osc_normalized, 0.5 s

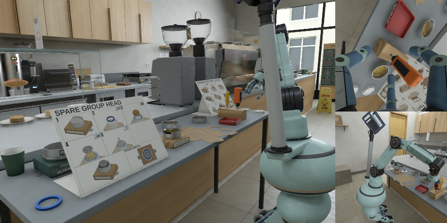R 364 -377 193, 40 31 -86, 85 22 47, 83, tips 0 -51 147, 42 24 147, -42 24 147. Base. Camera -510 1101 400, 75 -63 -19, -65 -76 -3

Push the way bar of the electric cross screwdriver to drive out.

[0.190, -0.031, -0.104, 0.135, -0.046, -0.303, -0.07, 0.000, 0.030, -0.002, 0.009, 0.003, 0.000, -0.009, 0.003, 0.000, 0.000, 0.000, 0.000]
